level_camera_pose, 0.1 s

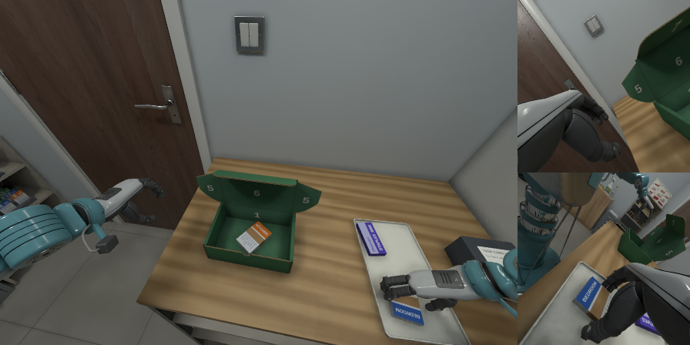R 350 528 138, 0 100 0, -96 0 29, 74, tips 15 2 125, 21 91 126, 4 91 126. L -264 397 311, 22 91 34, -9 37 -92, 46, tips 15 -17 124, 21 -77 126, 4 -78 125. Base. Head -2 42. Camera 550, 0 67 74, 100 0 0
R588632285500600500404500529074t500500500i500500500m500500500 L434599328522591534491537408046t500500500i500500500m500500500 B500500500 E500500

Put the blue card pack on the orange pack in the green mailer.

R588633285500600500404500529074t500501500m500498500 Li500499500m501500500
